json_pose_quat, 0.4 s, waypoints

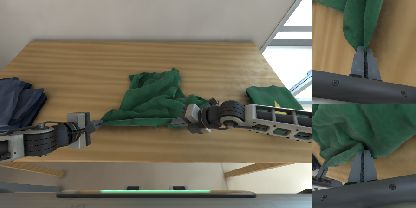R 343 -77 35, 24 63 -74, -26 -69 -67, 2. L 342 226 28, 59 -28 -75, -78 0 -62, 3. Base. Head 0 56. Camera 111 0 509, 56 0 -83, 0 -100 0
{"right": {"position": [0.343, -0.077, 0.035], "rotation": [0.355, -0.918, 0.166, -0.065], "gripper": 0.002}, "left": {"position": [0.342, 0.226, 0.028], "rotation": [0.136, -0.627, 0.696, -0.323], "gripper": 0.003}, "base": [0.000, 0.000, 0.000], "head": [0.001, 0.976]}

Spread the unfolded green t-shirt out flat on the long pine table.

{"right": {"position": [0.344, -0.075, 0.037], "rotation": [0.351, -0.919, 0.165, -0.065], "gripper": 0.012}, "left": {"position": [0.344, 0.226, 0.029], "rotation": [0.136, -0.627, 0.696, -0.322], "gripper": 0.012}}
